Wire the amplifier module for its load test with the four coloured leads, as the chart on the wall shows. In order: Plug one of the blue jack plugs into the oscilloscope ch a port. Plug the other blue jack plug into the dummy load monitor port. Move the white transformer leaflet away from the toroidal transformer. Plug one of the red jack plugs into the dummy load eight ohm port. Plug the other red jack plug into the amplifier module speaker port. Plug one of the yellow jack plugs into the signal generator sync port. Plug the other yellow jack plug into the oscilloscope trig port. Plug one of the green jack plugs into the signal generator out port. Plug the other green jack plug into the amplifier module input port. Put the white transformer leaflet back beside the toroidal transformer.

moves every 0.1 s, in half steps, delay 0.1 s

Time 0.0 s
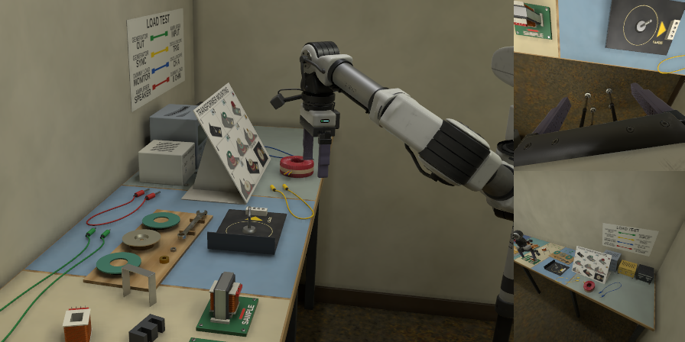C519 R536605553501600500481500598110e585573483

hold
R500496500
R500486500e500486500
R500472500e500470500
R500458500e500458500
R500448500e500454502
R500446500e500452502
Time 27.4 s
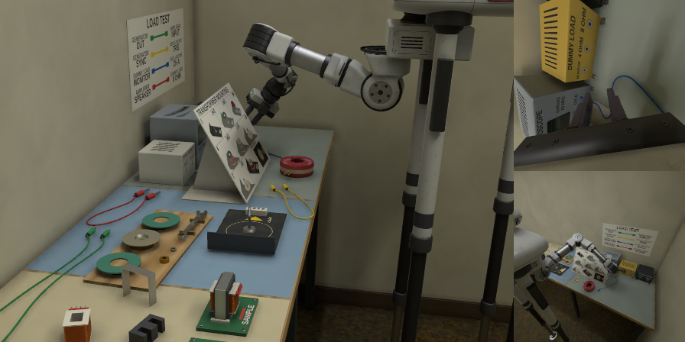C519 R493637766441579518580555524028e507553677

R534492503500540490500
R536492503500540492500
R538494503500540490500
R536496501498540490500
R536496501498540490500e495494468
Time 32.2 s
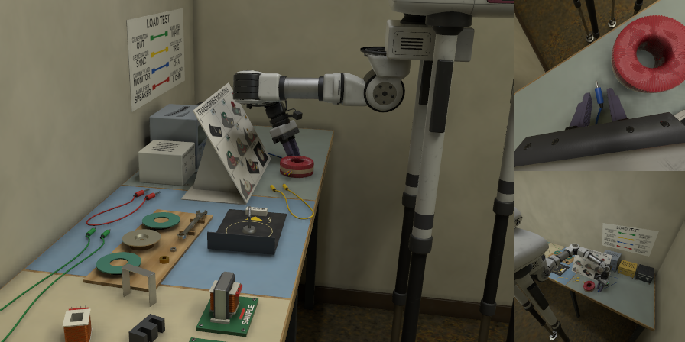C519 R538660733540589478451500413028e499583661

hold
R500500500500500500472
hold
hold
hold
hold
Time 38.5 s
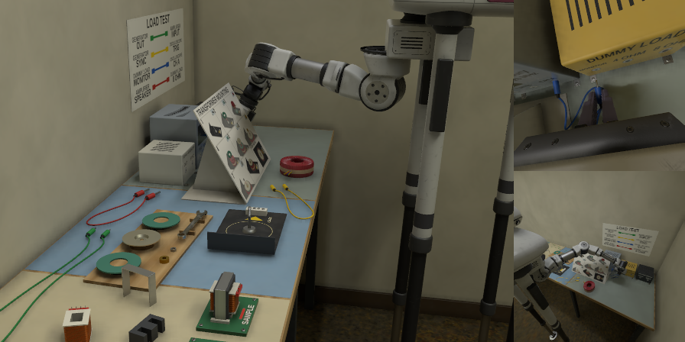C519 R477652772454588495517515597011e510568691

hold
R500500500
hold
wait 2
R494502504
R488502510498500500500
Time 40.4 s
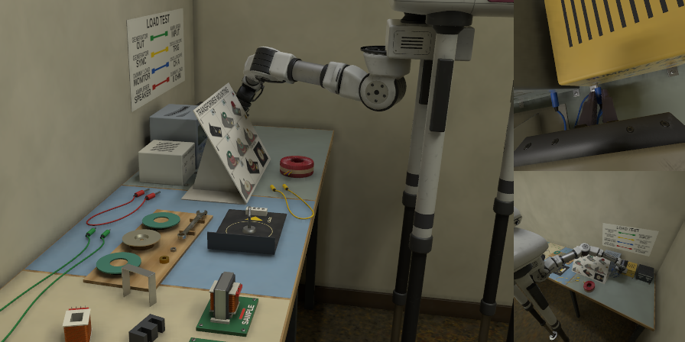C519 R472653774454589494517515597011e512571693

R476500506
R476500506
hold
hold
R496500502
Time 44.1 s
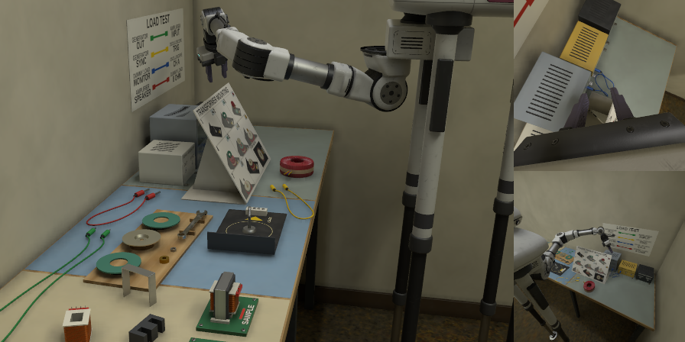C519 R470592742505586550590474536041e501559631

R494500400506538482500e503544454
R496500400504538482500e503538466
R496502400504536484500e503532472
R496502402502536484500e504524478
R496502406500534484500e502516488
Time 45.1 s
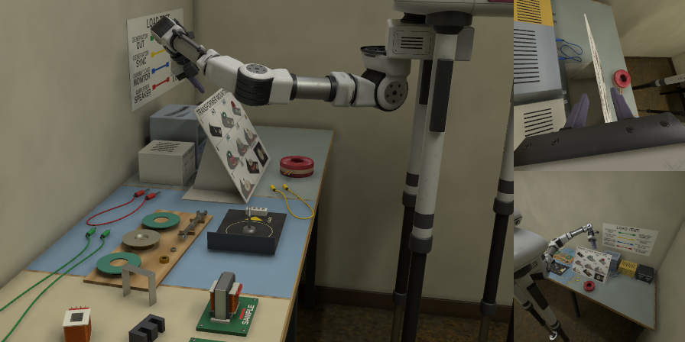C519 R468592700551575542585450485041e502572617

hold
hold
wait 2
R510518498500500500496
R520536498500500500493
R526546497
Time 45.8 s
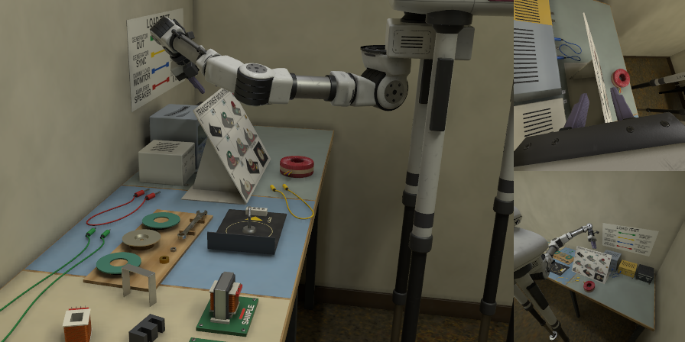C519 R469592700551575541585450485041e502572617

R524544496500500500490
R522542496
R520538496e506518476
R514524498
hold
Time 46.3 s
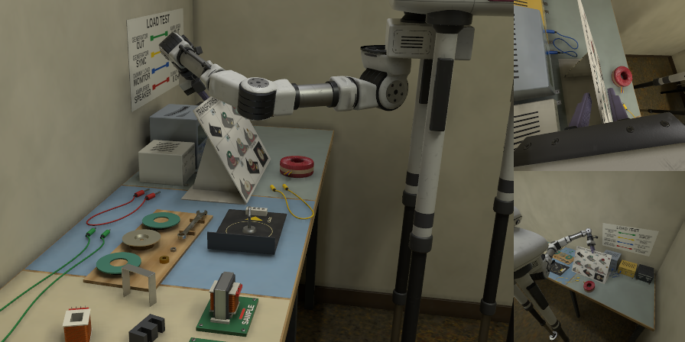C519 R475603700551575541585450485031e504580611

hold
R500500500500500500470
hold
hold
hold
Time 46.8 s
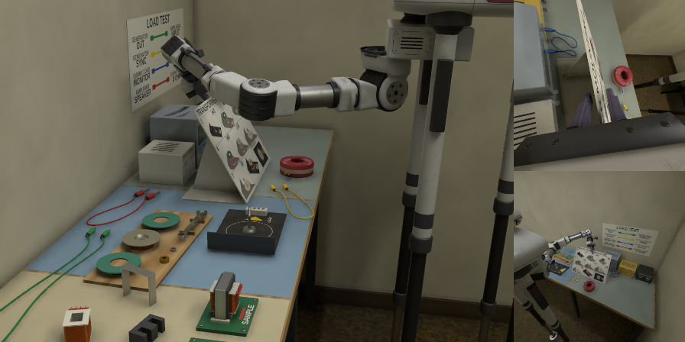C519 R476604700551575541585450485019e504580610

hold
hold
R498500500
hold
hold
R502494486
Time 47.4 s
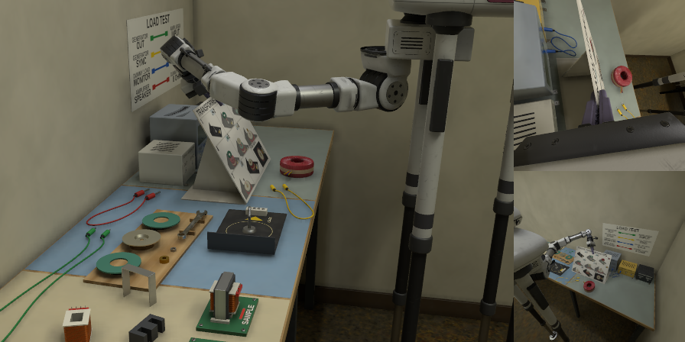C519 R475604700552575541585449485003e504580610

R505488472
R507482462
R509476464
R511464470
R512452478e508474484
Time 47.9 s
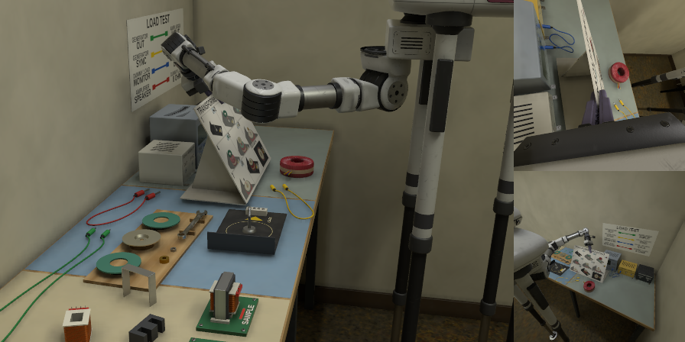C519 R477601693551575542586451485003e506580605

R514442486e506466490
R516438492
R516442494
R514446494
R508468496
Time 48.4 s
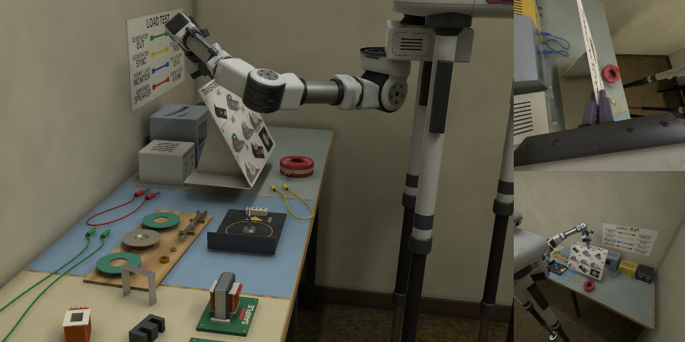C519 R480587690551575541586450485003e508573603

hold
R500498500
hold
hold
R522498522e498492504
R543498549e496494508
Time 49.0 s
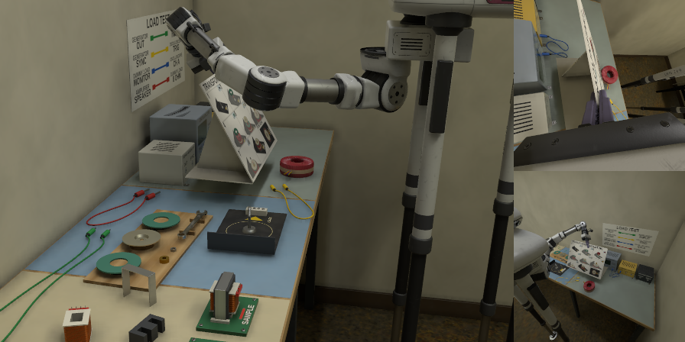C519 R481584689551575541586451485003e508571603

R565496571500500498500e492496516
R572494581e487496526
R578494586e485490534
R578494588e485484538
R578496588
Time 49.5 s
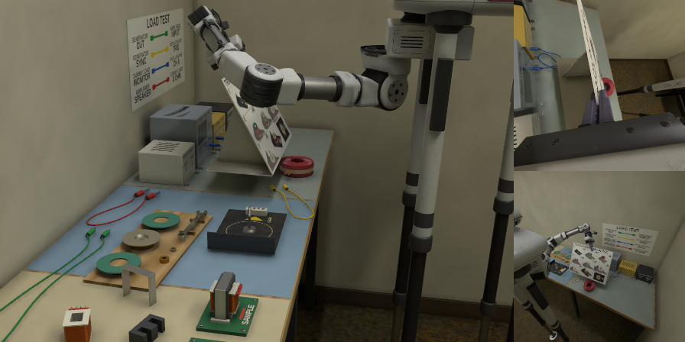C519 R496584706551575542585450485003e506570607

R576494590
R570496593e481482562
R566498597e481478574
R560500599e482478580
R558500603e484482590
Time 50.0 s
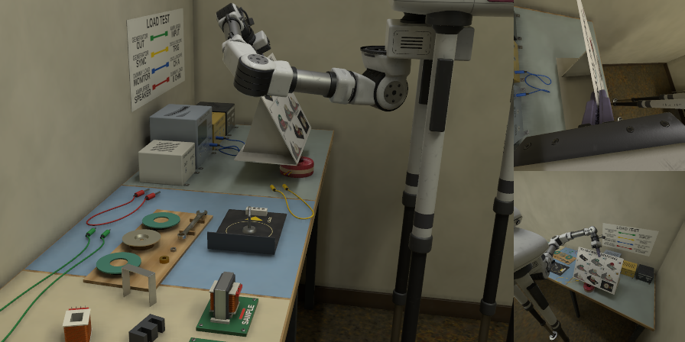C519 R514583729551575542585450485003e502566621

R550502605e488482594
R546504609e492486600
R540504609e498486602
R538504611e504488606
R534506611e510490606
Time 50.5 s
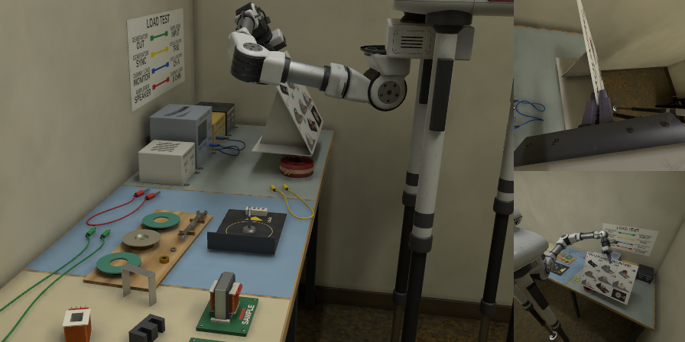C519 R526584756551575541585450485003e499562644

R534504613e516494606
R534506613e524494610
R534508611e530496611
R532514607e534504603
R528524595e534510595
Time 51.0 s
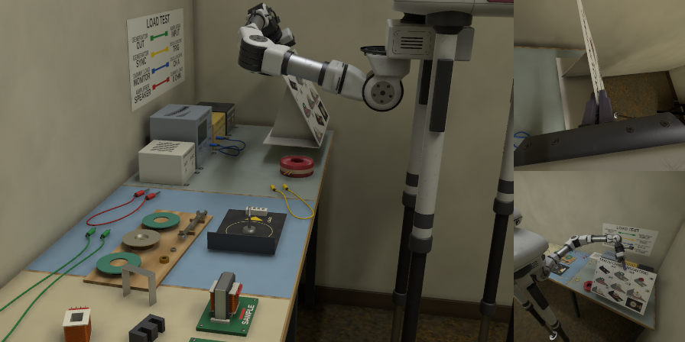C519 R535586784551576541585450485003e503560672

R519546564
R507564532
R500566508
R498556500
R498540498e496516498
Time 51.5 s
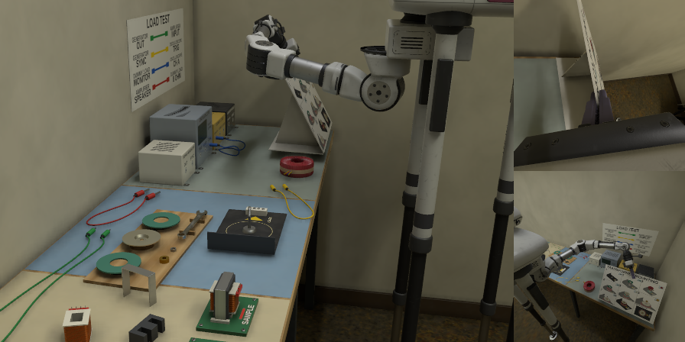C519 R540598798551575542586451485003e507566685

R498528498
hold
R500504498
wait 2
R500502500500500500531
hold
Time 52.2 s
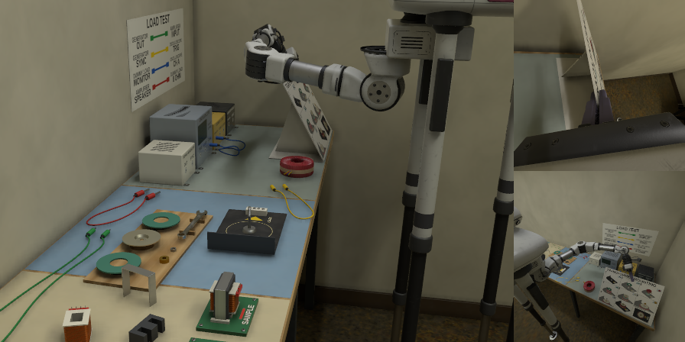C519 R539605798551576541585450485003e507569684

hold
hold
hold
hold
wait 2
R484470504
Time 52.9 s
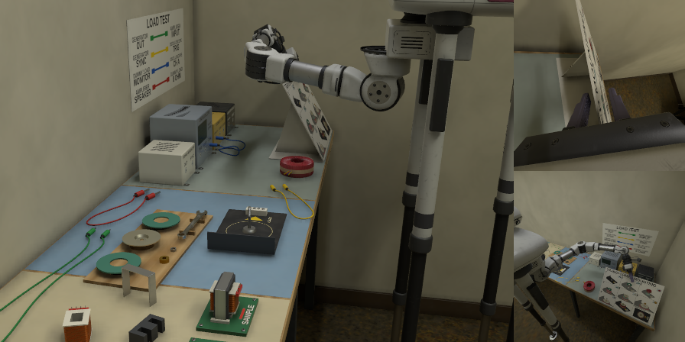C519 R539605798551576541585450485034e507569684

R468442505
R452422499500500502500e508466504
R448428485500502504500e504464494
R443452453500506506500e491468466
R442482421498508510500
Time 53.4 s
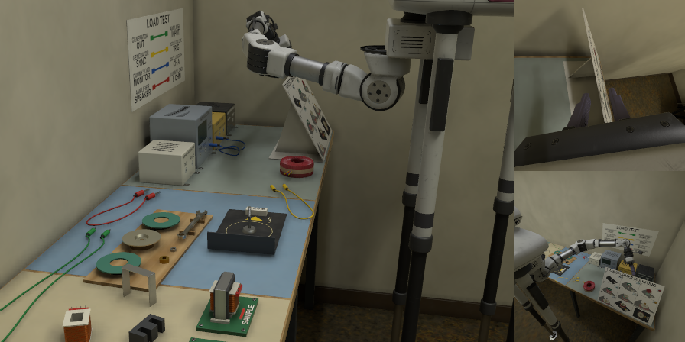C519 R531592797550576541586451485034e508563685

R438502399496508512500
R442508395498510512500e470494411
R442512395498510512500
R444512395496510512500
R442510395496510512500e484502418
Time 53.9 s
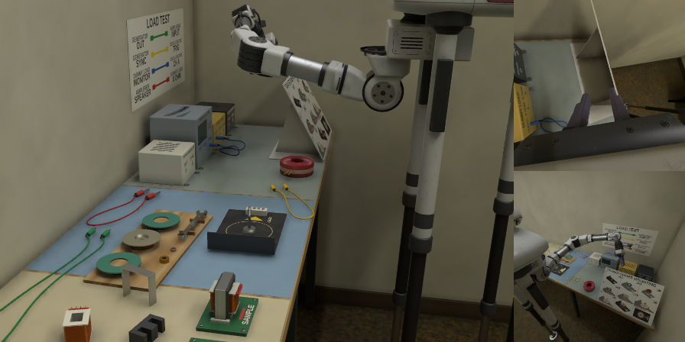C519 R517591774546581536589459479034e502561665

R442510395496510512500e490496414
R442510395498510512500e494496414
R442512395498510512500e498500416
R442510397498508512500e502500418
R442510397498508514500e506500420
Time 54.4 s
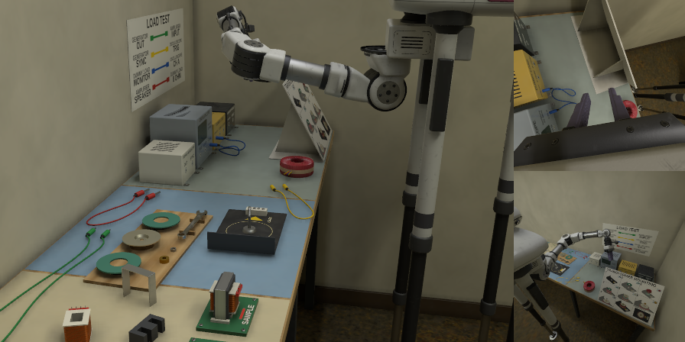C519 R501594745539587531591469472034e499561640

R442512397498508514500e508504424
R440514397498508512500e509506428
R438516399498508510500e513506428
R436518399498508512500e515508432
R436522401498508512500e515512438
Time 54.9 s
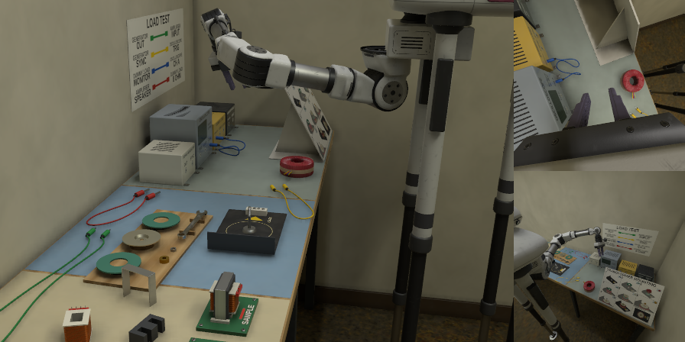C519 R488596722533590527591477466034e501562624

R436526403498508510500e515514444
R432528407500508510500e515514450
R430530409500506510500e515516454
R428534411500506510500e515520458
R428536413500506508500e513520466
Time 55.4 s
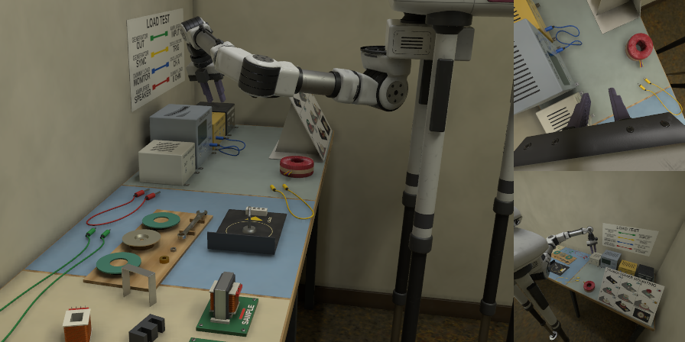C519 R471603698526593525591486460034e506566610

R428538413500506508500e511518472
R428538415500506508500e508516478
R428540415500506508500e508520480
R428538415500506508497e506516486
R428538415500504508500
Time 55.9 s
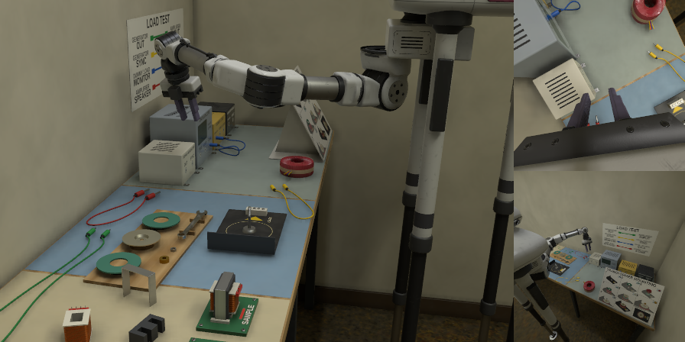C519 R454612676521595525589492455034e508571603

R428540415500504508500
R430544417500506508500
R432550421500506508500e496518508
R441568431500504508500e492524510
R453584443e492532512
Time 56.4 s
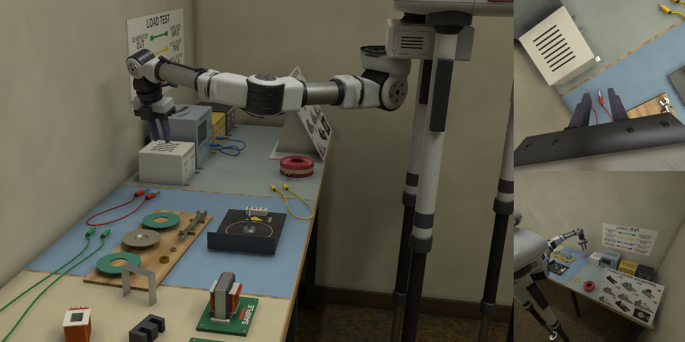C519 R436623655517596524587497451031e508576603

R467600459
R479600474
R486584486
R492560490
R496532494
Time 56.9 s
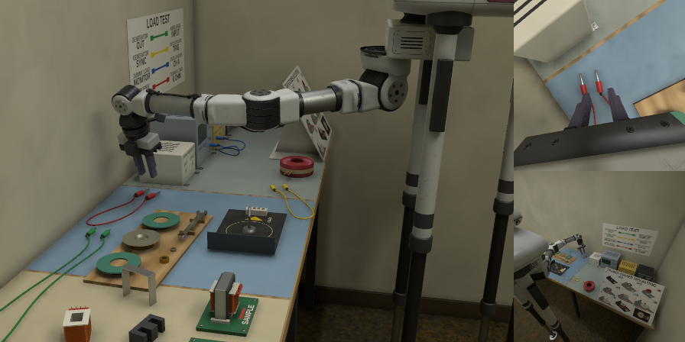C519 R429645645515596524587499450031e507586606

hold
hold
hold
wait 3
R502524510500502500500
R506546516500504500500e498516508
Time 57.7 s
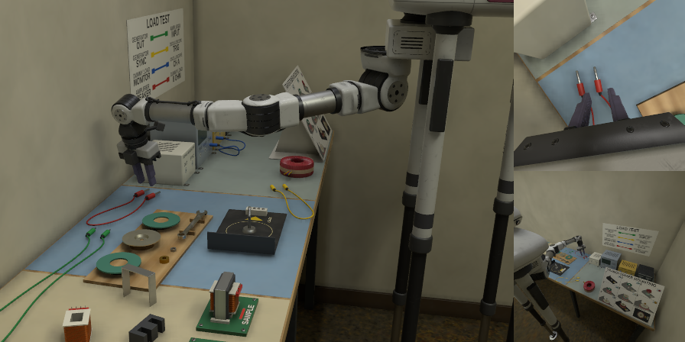C519 R428649644514596524587499451031e507588606

R508556518
R504546510500502502500
R502536506
R502526502
R500514500
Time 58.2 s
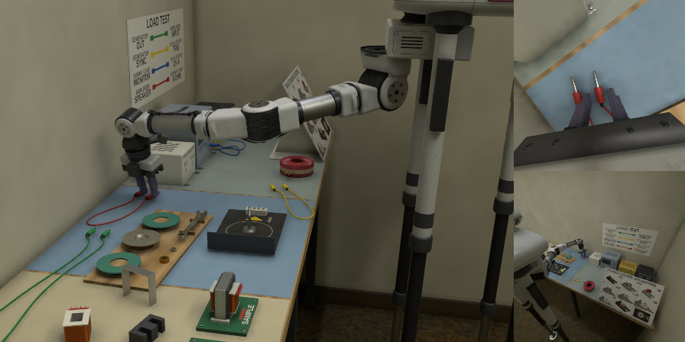C519 R429660647514596523586500449031e507593608

R500506500
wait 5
R500500500
R500498500500500500469
hold
hold
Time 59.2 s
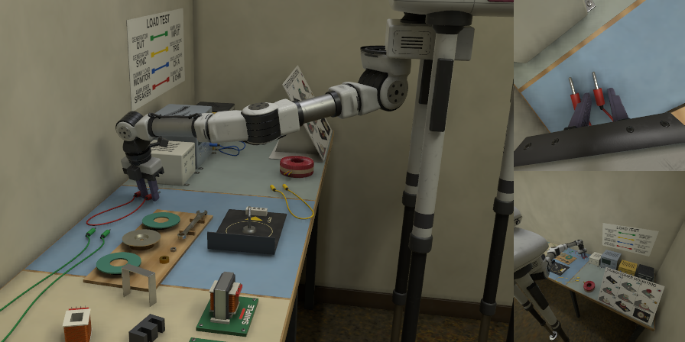C519 R429662647514596523586500449026e507594608

hold
hold
hold
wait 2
R504468502500494500500
R506434504500488500500
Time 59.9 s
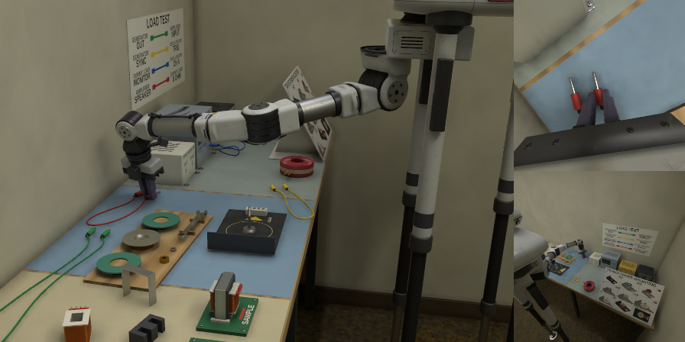C519 R429662647514596523586500449014e507594608

R510404502500482500500e509452466
R514398504500480498500e511448468
R516392506500478498500e513444468
R522394508502476500500
R534396507500474500500
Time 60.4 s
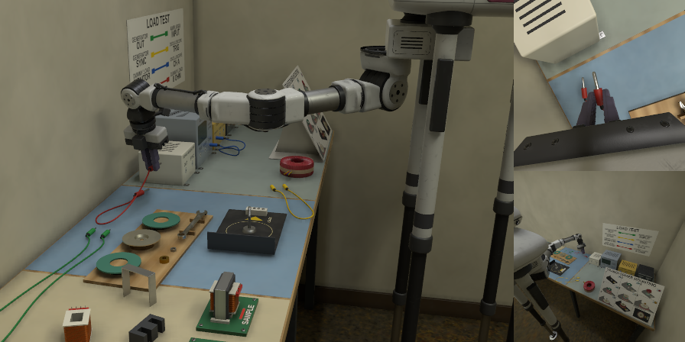C519 R432638649510596525593500464014e509584600

R548402511500472500500
R564416515500470498500e537458449
R576430517502468498500e543462445
R588444518502466498500e551466441
R596456520502466498500
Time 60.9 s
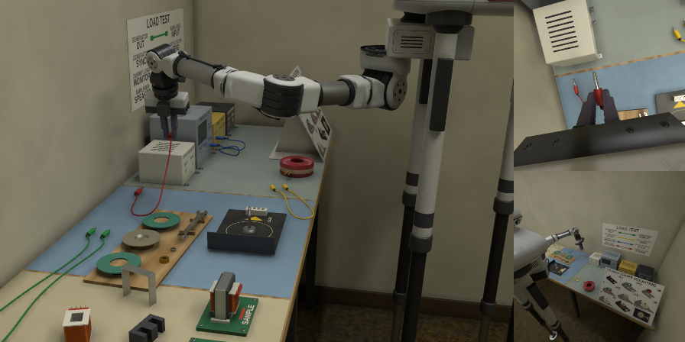C519 R447616652503596527599500489014e518573588

R600464520500466498500
R600466522500468500500e553478453
R602468520500468500500e553470459
R602468522502468498500e551468465
R602470520502468498500e549468471
